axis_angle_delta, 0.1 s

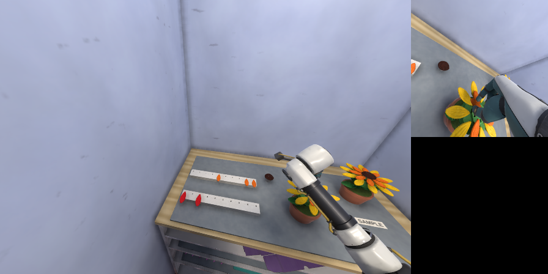R 408 -504 201, -15 -15 -98, 71 -70 0, 3, tips 15 34 124, 15 60 126, 7 44 67, -10 42 60, -21 40 54. Base. Head -10 31. Camera 86 -21 678, 84 -15 -53, -17 -99 0

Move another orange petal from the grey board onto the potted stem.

position: 0.0 0.0 -0.6; rotation: -0.06 -0.94 0.33 0.1; gripper: 0.0; thumb: 0.1 0.4 -0.1; index: 0.0 -0.5 -0.1; middle: 0.0 0.0 0.0; ring: 0.0 0.0 0.0; little: 0.1 0.0 0.0
head: 0.1 0.0
